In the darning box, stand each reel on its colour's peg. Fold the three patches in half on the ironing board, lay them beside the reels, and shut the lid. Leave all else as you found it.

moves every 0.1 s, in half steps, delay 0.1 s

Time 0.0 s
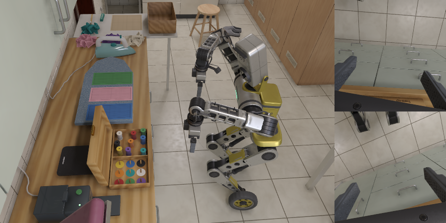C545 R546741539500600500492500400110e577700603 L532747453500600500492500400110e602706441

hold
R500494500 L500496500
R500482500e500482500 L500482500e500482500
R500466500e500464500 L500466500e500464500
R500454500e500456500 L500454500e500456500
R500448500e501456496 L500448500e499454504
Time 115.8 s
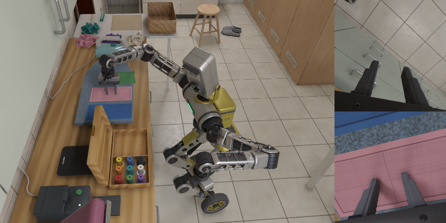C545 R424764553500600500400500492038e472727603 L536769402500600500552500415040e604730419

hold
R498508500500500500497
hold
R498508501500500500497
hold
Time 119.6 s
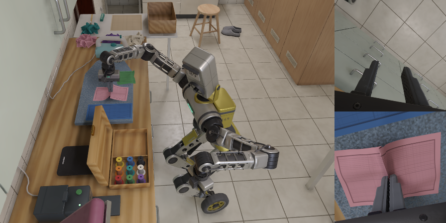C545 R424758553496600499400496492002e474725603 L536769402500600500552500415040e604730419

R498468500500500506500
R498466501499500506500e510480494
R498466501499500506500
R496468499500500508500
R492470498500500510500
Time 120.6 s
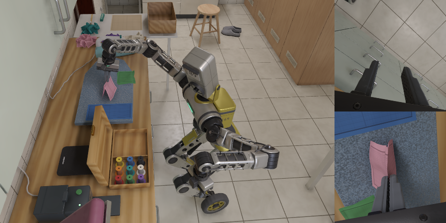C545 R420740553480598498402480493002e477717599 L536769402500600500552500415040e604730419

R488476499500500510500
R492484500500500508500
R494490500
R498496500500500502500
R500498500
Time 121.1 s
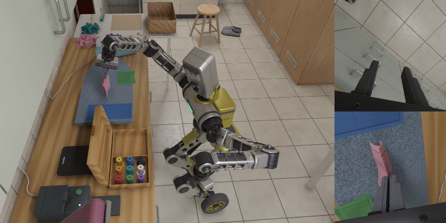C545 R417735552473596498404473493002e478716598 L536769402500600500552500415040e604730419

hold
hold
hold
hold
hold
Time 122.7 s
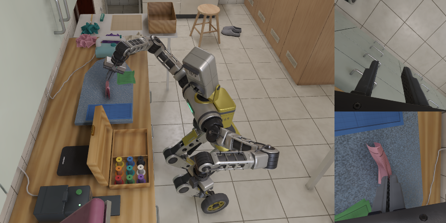C545 R422740553453588496412453489002e482718611 L536769402500600500552500415040e604730419

R524508502499500512500
R524508502499500512500e516500525
R522510501500500510500e516500520
R520512501500500510500
R520516501500498510500
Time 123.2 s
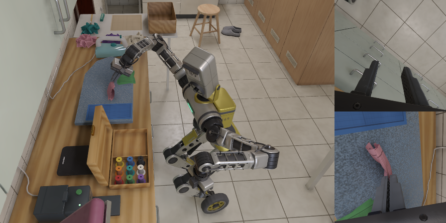C545 R429742553444583496418444489002e486718618 L536769402500600500552500415040e604730419

R522514501500498510500
R522514501499500512500
R520514501499500512500
R520516501500500510500
R520516501500500508500
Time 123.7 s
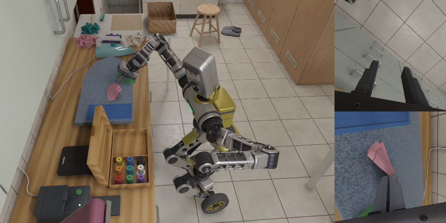C545 R434746554436577495424436489002e489721624 L536769402500600500552500415040e604730419

R520516501499500506500
R520516501499500504500
R520518501
R520518501501500502500
R518518502501500504500
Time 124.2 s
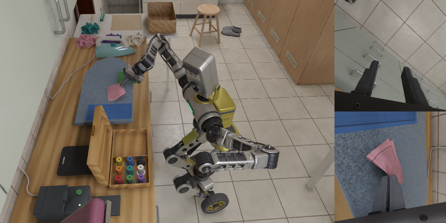C545 R440751554432573494428432489002e490723627 L536769402500600500552500415040e604730419

R520518503
R520518501500502502500
R520518501500500502500e509498506
R520518501500500502500
R522518501
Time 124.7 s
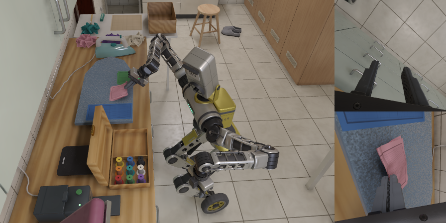C545 R446756555430571494430430489002e491724629 L536769402500600500552500415040e604730419

R522516501
R522516501
R522516501
R522516501
R520514501
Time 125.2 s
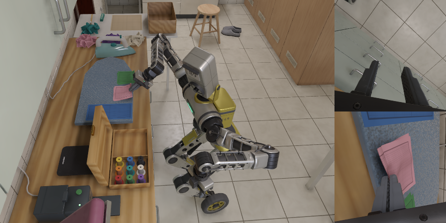C545 R452760555430571494430430490002e492724630 L536769402500600500552500415040e604730419

R516512500
R512510501
R508506500
hold
hold
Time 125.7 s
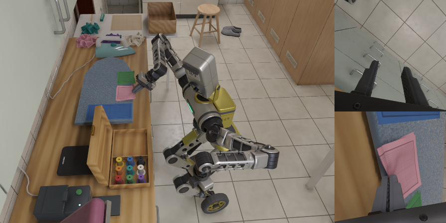C545 R455763555430571494430430490002e492725630 L536769402500600500552500415040e604730419

hold
hold
hold
R500500500500500502534
hold
R500502500500500500500
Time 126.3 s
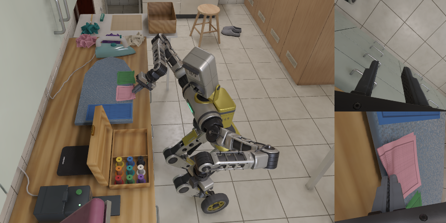C545 R455763555430571494430430490002e492725630 L536769402500600500552500415040e604730419

hold
R500500500
hold
hold
R502500500500500498500
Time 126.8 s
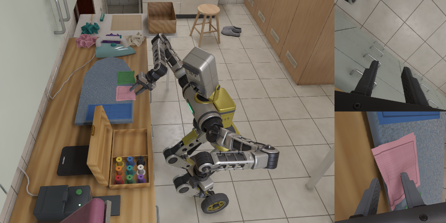C545 R455763555429571494430429490036e492725630 L536769402500600500552500415040e604730419

R515498500500500492500
R527496499500502484500
R533496498499502479500
R533498498500502482500
R521500499501500488500
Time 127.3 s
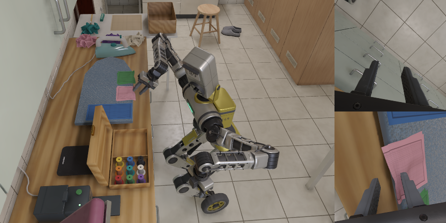C545 R461762555439579495422438490036e493723630 L536769402500600500552500415040e604730419

R506500500
hold
hold
R499490496499502496510
R500480490500502490500
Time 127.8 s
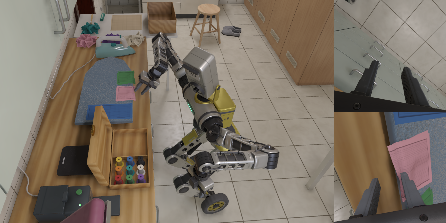C545 R463762555442581495419442490037e493723629 L536769402500600500552500415040e604730419

R502470484500502484500e499476479
R500464477500502482500e499472473
R493464471499500479500
R484472467499500479500
R469486466499500481500
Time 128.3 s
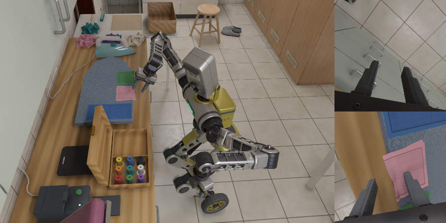C545 R462753549456590496411456491046e492717623 L536769402500600500552500415040e604730419

R460496463498500483500
R456500462498500483500
R454500460498500485500
R454500460498500485500
R454502460498500485500
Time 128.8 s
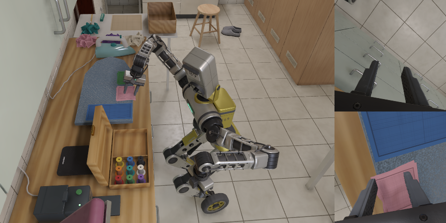C545 R451752538471596495405471492046e484716611 L536769402500600500552500415040e604730419

R456502462498500485500e476498449
R456500462498500485500
R456498460498502485500
R454500460498500485500
R456504462498500485500
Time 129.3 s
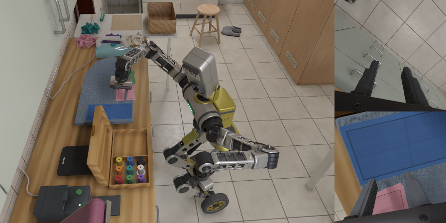C545 R439752528487599494401486493046e477716596 L536769402500600500552500415040e604730419

R457510467498500485500
R456518468499500487500
R459526473500500490500
R472532481501500494500
R485532486501500496500
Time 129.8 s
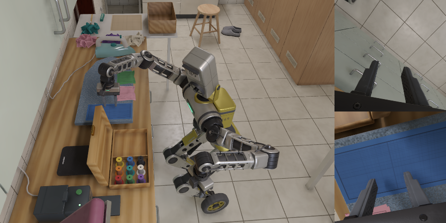C545 R428757519500600493400499493046e471722578 L536769402500600500552500415040e604730419

R494526492
R497520495
hold
hold
hold
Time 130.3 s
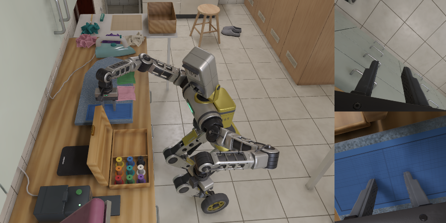C545 R427762517501600493400500493046e470725575 L536769402500600500552500415040e604730419

hold
R500502500
R500504500
R500506500
R500508498
R500508498
R500508500
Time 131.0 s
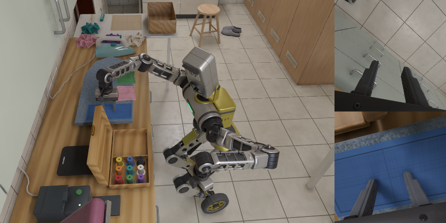C545 R427763517501600493400500493046e470726576 L536769402500600500552500415040e604730419

R500506500
R500508500
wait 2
R500508500500500500497
hold
R498508500500500500497
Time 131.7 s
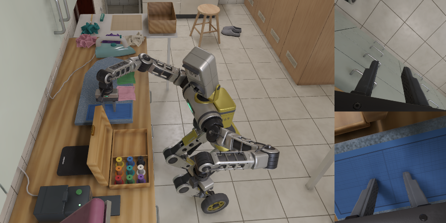C545 R427764517501600493400500493043e469726576 L536769402500600500552500415040e604730419

hold
R498508500500498500497
hold
R498508500500500500497
hold
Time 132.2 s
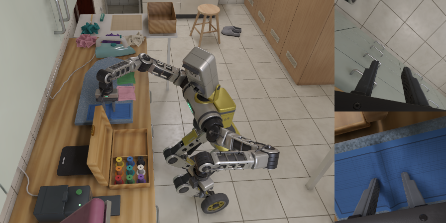C545 R427764517501600493400500492036e469726576 L536769402500600500552500415040e604730419

R498508500500500500497
hold
R498508500500500500497
hold
R498508500500500500497
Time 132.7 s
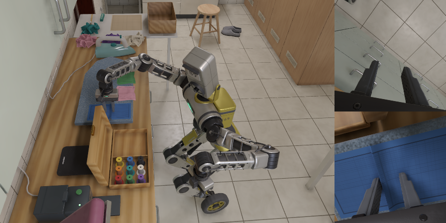C545 R427764517501600492400500493031e469726576 L536769402500600500552500415040e604730419

hold
R500508500502500500497
hold
R498508500500498500497
hold
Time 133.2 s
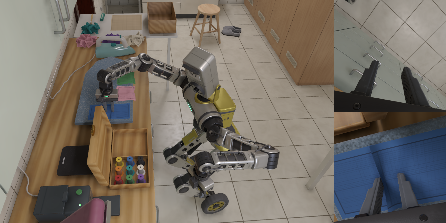C545 R427764517500600493400500493023e469726576 L536769402500600500552500415040e604730419

R498508500500500500497
hold
R498508500500500500497
hold
R498508500500500500497
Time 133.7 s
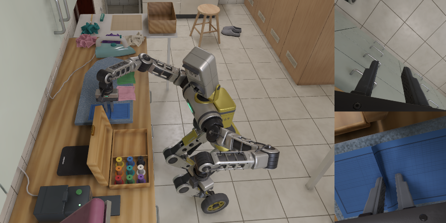C545 R427764517501600493400500493018e469726576 L536769402500600500552500415040e604730419

hold
R498508500500500500497
hold
R498508500500500500497
hold
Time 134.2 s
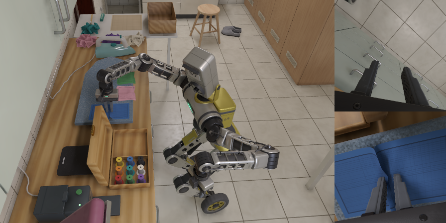C545 R427764517500600492400500493011e469726576 L536769402500600500552500415040e604730419

R498508500500498500497
hold
R498508500500500500497
hold
hold
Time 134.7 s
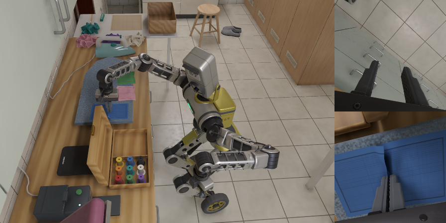C545 R427764517500600492400500493002e469726576 L536769402500600500552500415040e604730419

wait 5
R498508500502500500497
hold
R498502500
R498494500
R500484502500500502500
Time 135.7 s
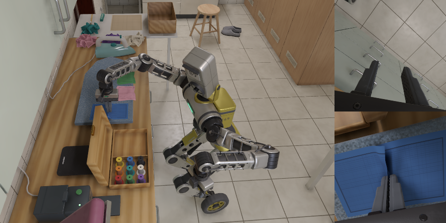C545 R427764517500600493400500493002e469726576 L536769402500600500552500415040e604730419

R500474500499500504500
R500470500499500504500
R500468500501500504500
R500468502500500506500
R498466500502500507500
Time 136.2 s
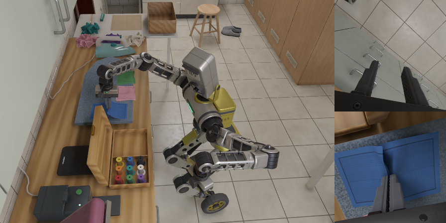C545 R426756517497600493400496493002e471723575 L536769402500600500552500415040e604730419

R498468500502500509500
R498468500503500511500
R493468502503502511500
R492468500503502511500
R490470498503500513500
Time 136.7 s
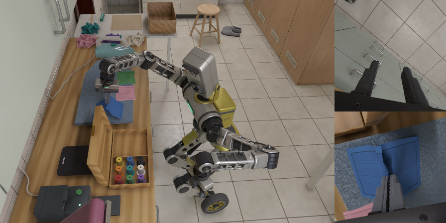C545 R425747517488599495401487493002e474719573 L536769402500600500552500415040e604730419

R488470499502500515500
R486470499500500515500
R484468498500500515500
R486472499503500513500
R488478499501500513500
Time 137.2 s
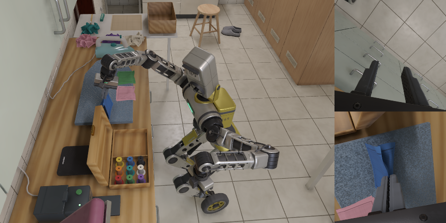C545 R422739517475597497403475493002e477716570 L536769402500600500552500415040e604730419

R492484500500500508500
R494490500500500506500
R498496500
R500498500
hold
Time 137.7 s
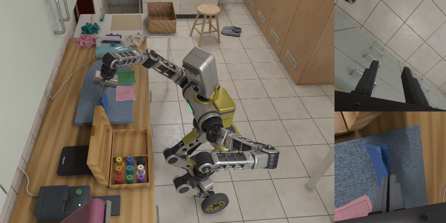C545 R420736517469595497405469493002e478714569 L536769402500600500552500415040e604730419

hold
hold
hold
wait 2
R500504500501500504500
R502508500500500508500e504490524
